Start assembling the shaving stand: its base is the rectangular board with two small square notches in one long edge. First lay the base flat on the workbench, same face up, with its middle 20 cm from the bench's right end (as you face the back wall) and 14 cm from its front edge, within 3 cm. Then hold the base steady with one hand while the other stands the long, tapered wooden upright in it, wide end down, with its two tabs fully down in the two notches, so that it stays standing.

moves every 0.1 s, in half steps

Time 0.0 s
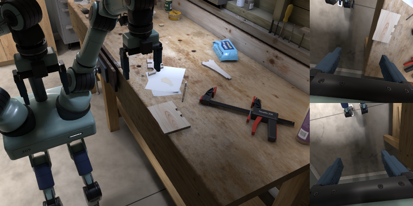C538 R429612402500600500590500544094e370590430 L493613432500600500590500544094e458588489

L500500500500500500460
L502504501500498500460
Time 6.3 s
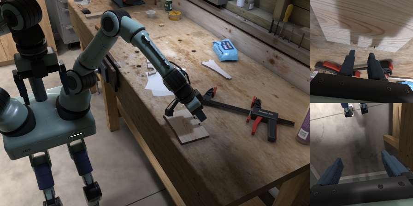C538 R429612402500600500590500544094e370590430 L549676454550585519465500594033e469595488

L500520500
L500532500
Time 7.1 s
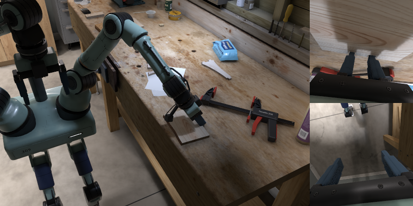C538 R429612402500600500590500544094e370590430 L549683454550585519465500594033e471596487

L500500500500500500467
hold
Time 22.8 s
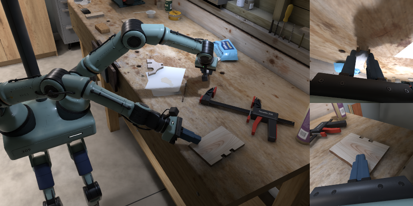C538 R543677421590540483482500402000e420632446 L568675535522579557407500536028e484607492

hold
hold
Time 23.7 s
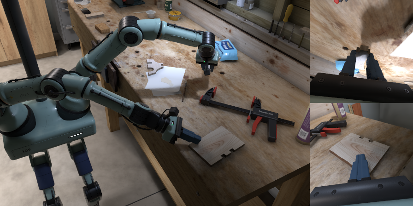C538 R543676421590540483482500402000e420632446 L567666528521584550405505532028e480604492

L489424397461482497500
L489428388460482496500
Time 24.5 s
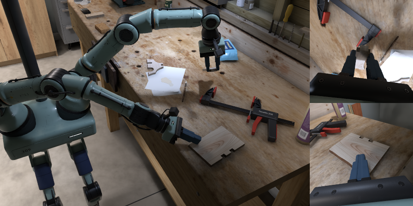C538 R543677421590540483482500402000e420632446 L563645490519598510402519504028e478602491

L486454380458480495500
L486456380458480495500
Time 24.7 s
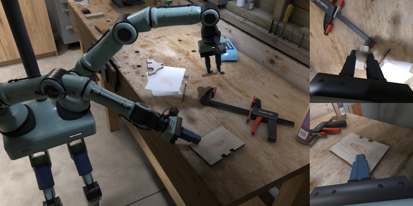C538 R543677421590540483482500402000e420632446 L561641480520598500402520495028e477601490

L490458382456480495500
L494460382456480495500
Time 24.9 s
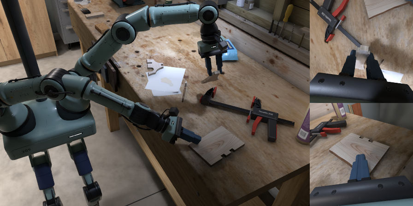C538 R543677421590540483482500402000e420632446 L560637471522597489403520487028e476600489

L499464382455478496500
L505468383455480496500
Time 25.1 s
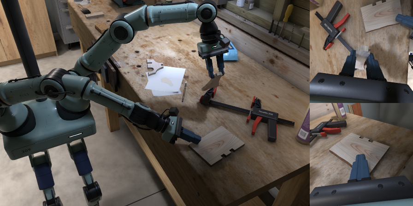C538 R543676421590540483482500402000e420632446 L560634461524595478404519479028e476600488

L511472384456480495500
L516476383456480495500
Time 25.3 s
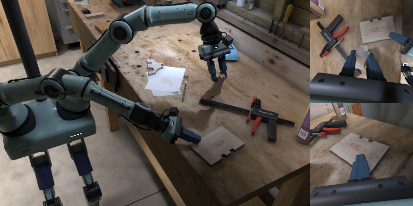C538 R543677421590540483482500402000e420632446 L561632451526591468406517471028e475600487

L518480382456478495500
L518484384456478495500
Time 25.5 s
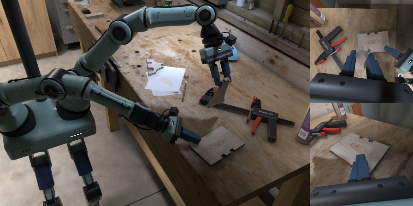C538 R543676421590540483482500402000e420632446 L562630442530586459408514463028e475600486

L519492387456478495500
L515500390456480495500
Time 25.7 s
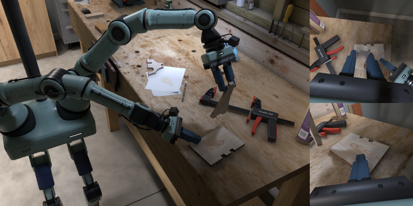C538 R543677421590540483482500402000e420632446 L564629432534580450411511456028e475599485

L513516400459480494500
L510530409462482495500
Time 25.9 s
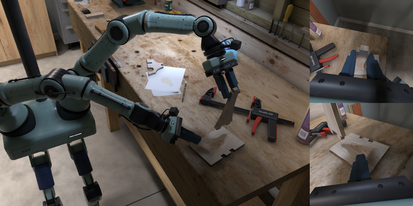C538 R543677421590540483482500402000e420632446 L565630423538573443414506450028e474599484

L508540428470486497500
L505542447478488496500
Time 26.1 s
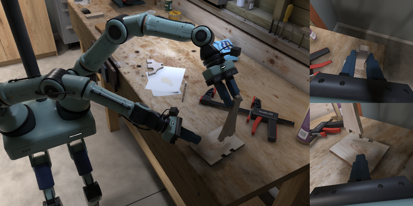C538 R543676421590540483482500402000e420632446 L565633416541567438416502446028e473598484

L504538469486492498500
L501526485
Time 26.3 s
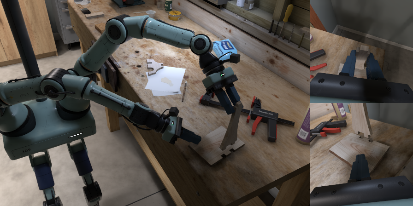C538 R543677421590541483482500402000e420632446 L566637413544563436418500443028e473598484

L501514494
hold
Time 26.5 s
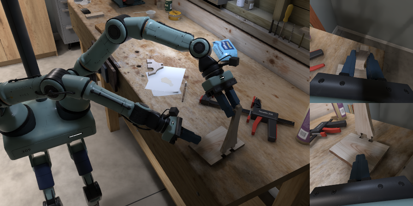C538 R543676421590540483482500402000e420632446 L566638412544562435418499443028e473598484

hold
hold
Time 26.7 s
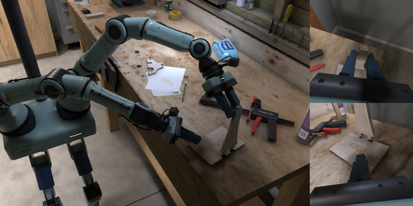C538 R543677421590540483482500402000e420632446 L566638412544562435418499443028e473598484

hold
R498506499500498500500 L499508497
R497510496 L501514494
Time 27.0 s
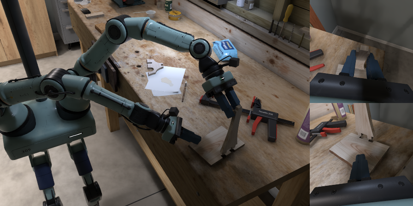C538 R543677421590540484482500402000e419632445 L566638412544562435418499443028e473598484

R497514496 L500518491
R498514499 L502518492
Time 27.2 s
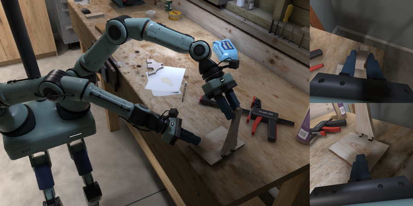C538 R542678421590540484483500401000e419632443 L566640411544562435418499443028e473599483

R500510500 L502514496
L502510501
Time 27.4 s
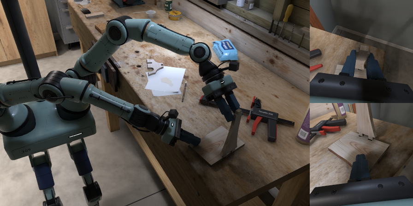C538 R542678421590540484483500401000e419632442 L566641411544562435418499443028e474599483

L505506503
L507506503
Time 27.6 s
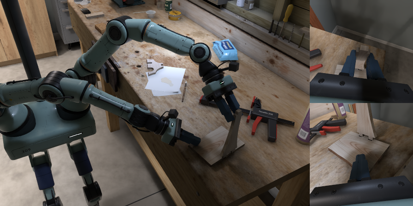C538 R542678421590540484483500401000e419632442 L566641411544562435418499443028e474599483

L507506503
L507508503
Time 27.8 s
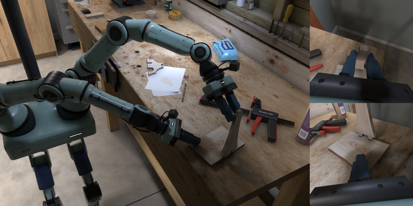C538 R542678421590540484483500401000e419633442 L567641411544562435418499443028e474599483

R500506500 L503510504
L500512500
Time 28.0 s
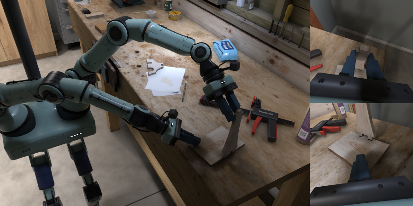C538 R542678421590540484483500401000e419633442 L567641411544562435418498443028e474600483

L498512499
hold
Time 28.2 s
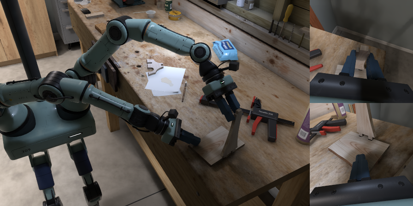C538 R542678421590540484483500401000e419633442 L566641411545561435418499443028e474599483

hold
hold
L499504497
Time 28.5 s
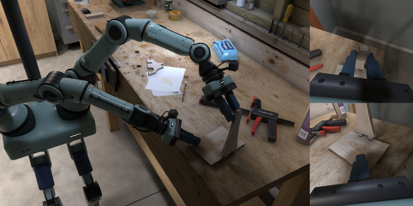C538 R542678421590540484483500401000e419633442 L566641411545561435418499443028e474599484

L498498495
L498500495
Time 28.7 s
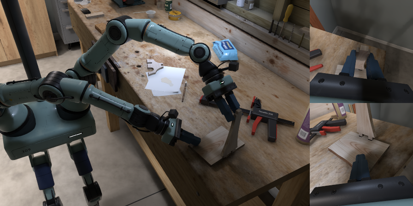C538 R543678421590540484483500401000e419633442 L566641411545562435418499443028e474599483

L499504497
L504504502
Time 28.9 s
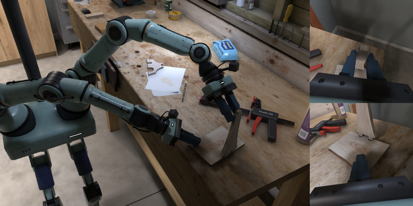C538 R543678421590540484483500401000e419633442 L566641411544562435418499443028e474599483

L507506503
L511506505
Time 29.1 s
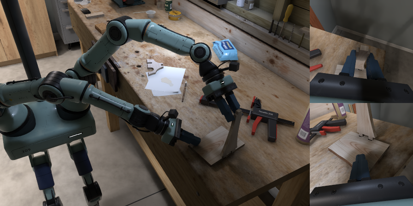C538 R542678421590540484483500401000e419633442 L566641411544562435418499443028e474599483

L510506507
L505508504
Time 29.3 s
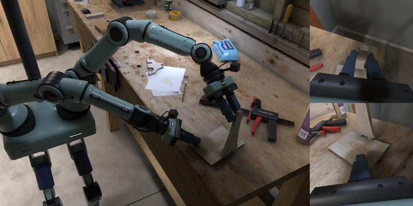C538 R543678421590540484483500401000e419633442 L567642411544562435418498443028e475600483

L498504499
hold
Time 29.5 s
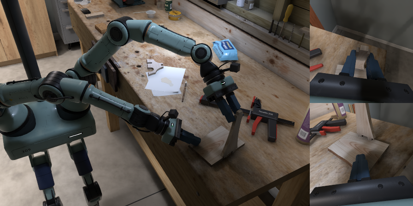C538 R543678421590540484483500401000e419633442 L567643411544562435418499443028e474600483

L496502498
hold
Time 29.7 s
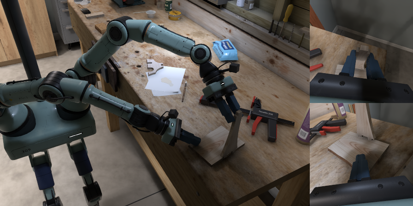C538 R543678421590540484483500401000e419633442 L567643411544562436418499443028e474600483

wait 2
L498504499
L497508501
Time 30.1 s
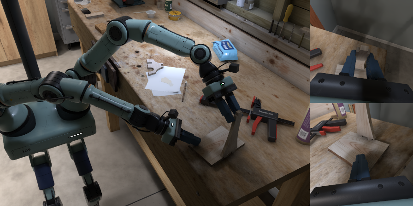C538 R543678421590540484483500401000e419633442 L567643411545562436418499443028e474599483

L496510503
L498508504
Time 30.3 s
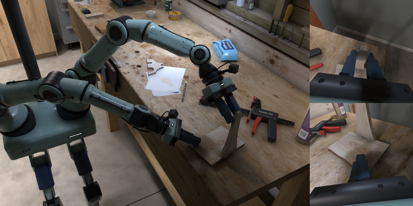C538 R543678421590540484483500401000e419633442 L566644412545562436418500443028e474599483

L499508502
L500508500
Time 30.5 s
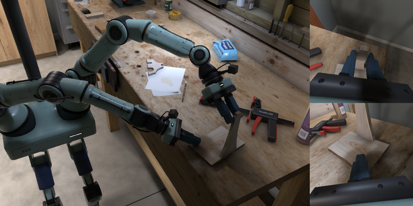C538 R543678421590540484483500401000e419633442 L566644412545562435418499443028e474599484

L500508500
hold
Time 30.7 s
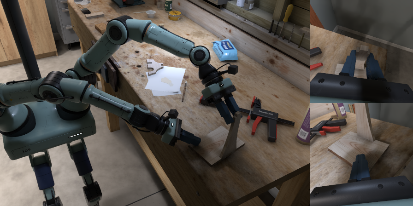C538 R542678421590540484483500401000e419633442 L566645412545562435418499443028e474599484

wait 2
L498504499
L498502499500500500534
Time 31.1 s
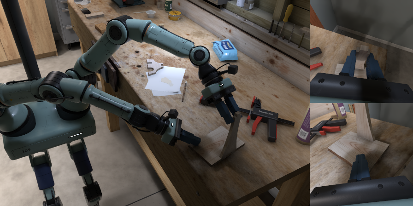C538 R543678421590540484483500401000e419633442 L566645412545562435418499443028e474599484

hold
hold
